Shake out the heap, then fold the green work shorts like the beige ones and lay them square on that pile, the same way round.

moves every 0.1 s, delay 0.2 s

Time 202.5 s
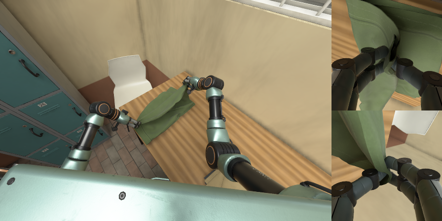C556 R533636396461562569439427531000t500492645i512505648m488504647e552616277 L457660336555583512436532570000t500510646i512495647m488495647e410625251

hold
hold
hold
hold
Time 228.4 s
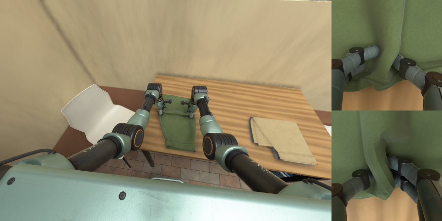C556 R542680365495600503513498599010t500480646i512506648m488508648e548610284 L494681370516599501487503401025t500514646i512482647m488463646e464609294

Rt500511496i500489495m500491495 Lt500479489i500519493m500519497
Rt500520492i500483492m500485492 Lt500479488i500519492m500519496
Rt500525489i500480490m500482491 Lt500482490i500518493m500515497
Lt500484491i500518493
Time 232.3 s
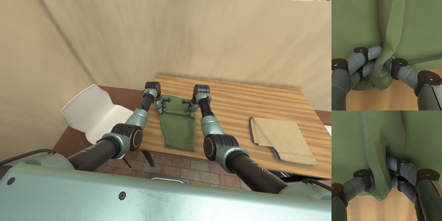C556 R542677364490599502513499599004t500482645i512503647m488503646e549611283 L494678370522598499488501401002t500502644i512486647m488480645e462610293

R501480499501499507500 L499480499499500493500
R501481499501500508500 L499481498500500493500
R501481498502500507500 L498481499500500494500
R501481498502500507500 L498480499500500495500
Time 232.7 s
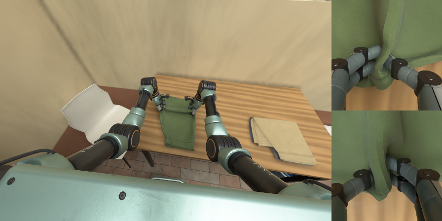C556 R542670364481598503513499599004t500482645i512503647m488503646e552612282 L494671370529596497487501401002t500502644i512486647m488480645e460610293

R500481498501500507500 L499480499500500495500
R500479499501500506500 L499480498500500495500
R501480499501500505500 L499481498500500495500
R501481498501500505500 L499481498500500495500
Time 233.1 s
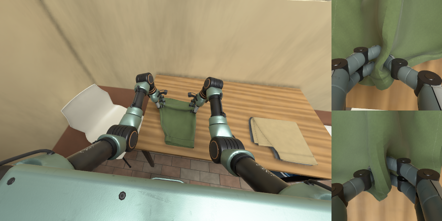C556 R542662364470595505513498599004t500482645i512503647m488503646e555613281 L494662370538593497487502401002t500502644i512486647m488480645e458611293

R501484498501500505500 L499485498500500496500
R500488498 L499488498500500497500
R500493499500500502500
hold
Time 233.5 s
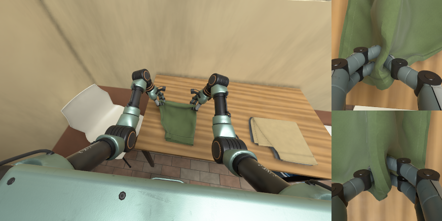C556 R542655363464593507513498599004t500482645i512503647m488503646e557613280 L494655369543590497488503401002t500502644i512486648m488480645e456612293

hold
hold
hold
R500496498 L500496499
R500490498e501491501 L500490499e500490503
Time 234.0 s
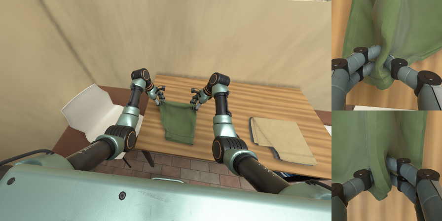C556 R542654363463593507513498599004t500482645i512503647m488503646e558613281 L494654369544590497488503401002t500502644i512486648m488480645e455612292

R500483499e501482501 L500482499e500481503
R500475499e501477502 L499475499e500476503
R500473498e501477502 L499473498e500477503
R500474499e501477502 L499474498e500477503
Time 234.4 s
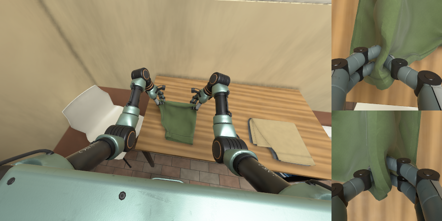C556 R542654363463593507513498599004t500482645i512503647m488503646e558614280 L494654369544590497488503401002t500502644i512486648m488480645e456613293

R500477499e501477502 L500477498e500477502
R500478499e501477502 L500478499e500477502
R500479499e501478501 L500480499e499477502
R500484499e501479500 L499485499e499478502
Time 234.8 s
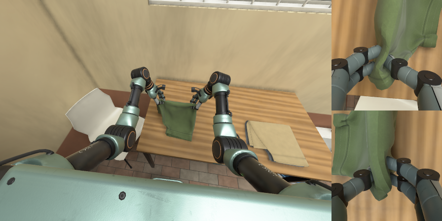C556 R542652363463593507513498599004t500482645i512503647m488503646e558614281 L494652369544590497488503401002t500502644i512486648m488480645e456613293

hold
R501498498
hold
hold
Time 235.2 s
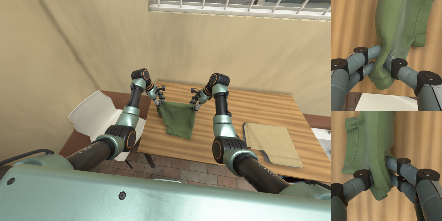C556 R542654364463593507513498599004t500482645i512503647m488503646e558613281 L494654370544590497488503401002t500502644i512486648m488480645e455612293

hold
hold
hold
hold
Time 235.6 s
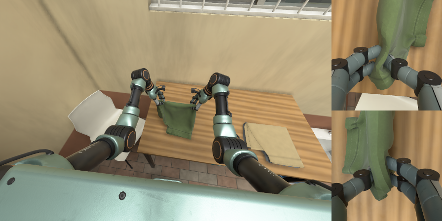C556 R542654363463593507513498599004t500482645i512503647m488503646e558613280 L494654369544590497488503401002t500502644i512486648m488480645e455612292

hold
hold
R500498499
hold
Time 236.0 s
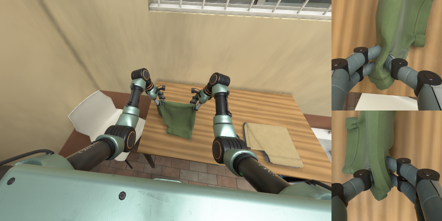C556 R542654363463593507513498599004t500482645i512503647m488503646e558613280 L494654369544590497488503401002t500502644i512486648m488480645e455612292

R500495497501500501500 L499495497
R499490494501500502500 L498490494500500498500
R499483490501499504500 L498483490500500497500
R498477486501499506500 L496476486500500495500
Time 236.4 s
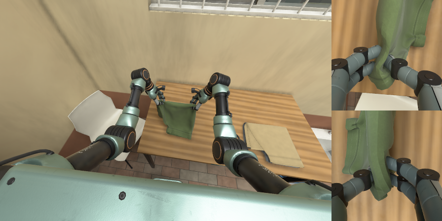C556 R542653363462592507513497599004t500482645i512503647m488503646e558613280 L494653369544590497488503401002t500502644i512486648m488480645e455612292

R498474482502499507500 L496473482500500494500
R497473478502499508500 L495474479500500494500
R496475476501499508500 L495475477500500494500
R496478475501498509500 L495477475500500494500
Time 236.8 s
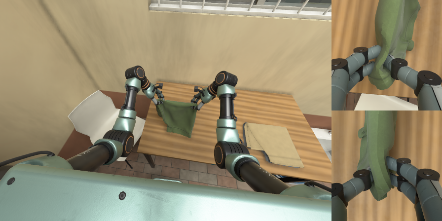C556 R541644357455589509513496599004t500482645i512503647m488503646e560616277 L493644363551586498488504401002t500502644i512486648m488480645e453615289

R496480473502498509500 L494480473499500494500
R496483470502499509500 L493484470499500493500
R495486468501499508500 L493487468499500493500
R495490468501499507500 L493490468499501494500
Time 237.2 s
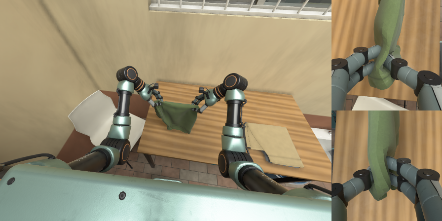C556 R539635347445583511511494599004t500482645i512503647m488503646e563620270 L490635353558582498489505401001t500502644i512486648m488480645e450620283

R494493468500499506500 L494492468499501495500m500510497
R495494467500499505500 L494494467499501495500
R495495467500499505500 L494495467499500496500
R495495466500499505500 L493496466499500496500
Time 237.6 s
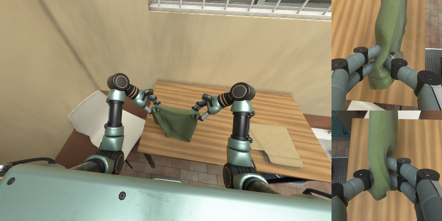C556 R537631334438577512511494599004t500482645i512504647m488503646e567625259 L488631340564577497489505401001t500502644i512486648m488481645e444625274

R495496466500499504500 L494496467500501496500
R495496466500499504500 L494497467500501496500
R495497466500500504500 L494497467499500496500
R495497467500500504500 L493497467499500497500
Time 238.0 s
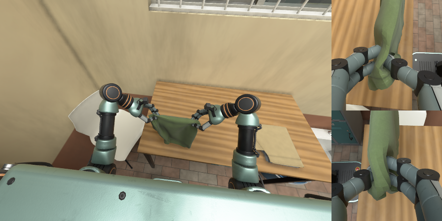C556 R534630320433574512511494599004t500482645i512504647m488503646e570629248 L486629326568573497489506401001t500502644i512486648m488481645e437629263

R495498466500499504500 L494498466499501497500
R495498466500499504500 L494499466499501496500
R496499469 L495499470
R496499476500500503500 L495499476500500497500
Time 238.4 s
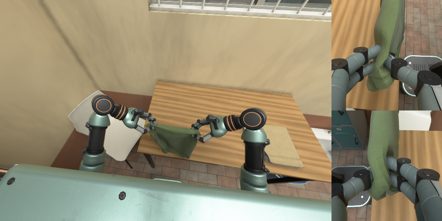C556 R532629306430570512511494599004t500482645i512504647m488503645e574630234 L484629312571570496489505401001t500502644i512486648m488481645e428630251

R498499484 L497499484
R499499493 L498499493
hold
hold
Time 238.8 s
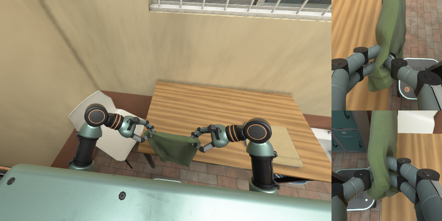C556 R531629299428568512511494599004t500482645i512504647m488503645e579628223 L482629304573568496490506401001t500502644i512486648m488481645e418628241

hold
hold
hold
hold
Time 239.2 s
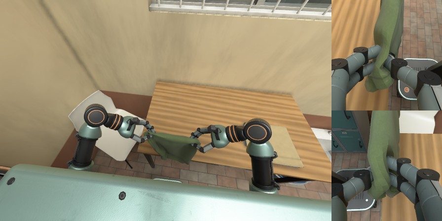C556 R530629298428568512511495599004t500482645i512504647m488503645e579628222 L482629304573568496489505401001t500502644i512486648m488481645e417628240

hold
hold
hold
hold
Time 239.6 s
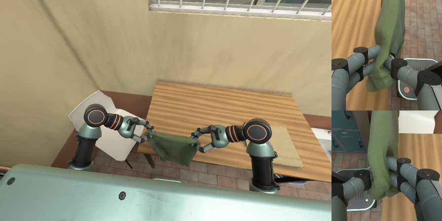C556 R531629298428568512511495599004t500482645i512504647m488503645e579628222 L482629304573568496489505401001t500502644i512486648m488481645e417628241

hold
hold
hold
hold
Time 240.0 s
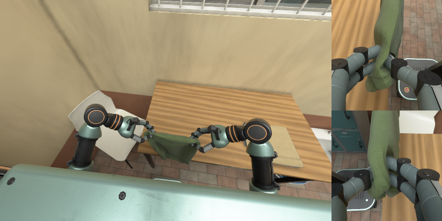C556 R530629298428568512511494599004t500482645i512504647m488503645e579628222 L482629304573568496489505401001t500502644i512486648m488481645e417628241

B500499500
B500494500
B500488499
B501481499
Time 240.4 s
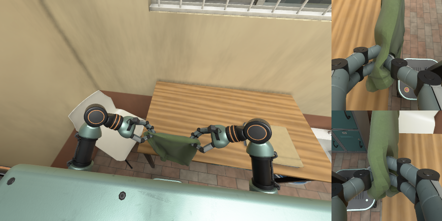C556 R531629298428568512511495599004t500482645i512504647m488503645e579628222 L482629304573568496489505401001t500502644i512486648m488481645e417628241

B501474499
B501467499
B501461499
B501456499
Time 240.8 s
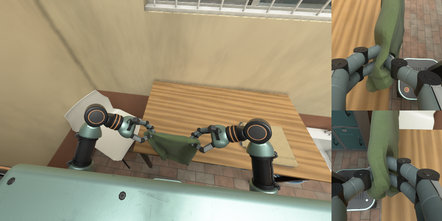C556 R531629298428569512511494599004t500482645i512504647m488503645e579628222 L482629304573568496489505401001t500502644i512486648m488481645e416628241

B501450498
B501445498
B502442498
B502437498
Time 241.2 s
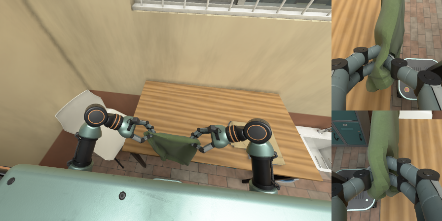C556 R531629298428569512511495599004t500482645i512504647m488503645e580628222 L482629304573568496490505401001t500502644i512486648m488481645e418628241

B502433497
B501431497
B502430498
B502427498
